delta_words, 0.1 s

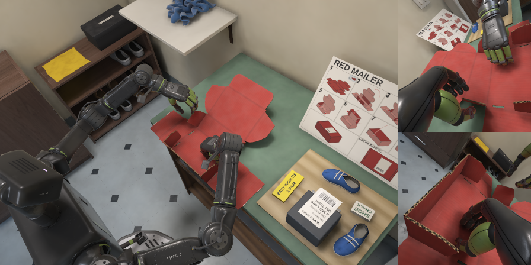R -119 1007 623, 1 100 1, -69 0 72, 26, tips 15 26 124, 21 67 125, 4 68 125, -12 68 121, -28 71 110. L -205 912 803, 20 98 -6, -95 20 25, 33, tips 15 -23 124, 21 -71 125, 4 -71 125, -12 -72 122, -27 -74 109. Base. Camera 1025, -14 79 60, 99 17 0

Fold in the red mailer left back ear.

R right 1 down 11 near 1 tipaway 0 open 3t501497500i500501500m500500500r500500500l500501500 L right 2 up 1 near 2 tipaway 3 cw 9 tipleft 1 close 1t500501500i500500500m500500500r500501500l500500500 B500500500
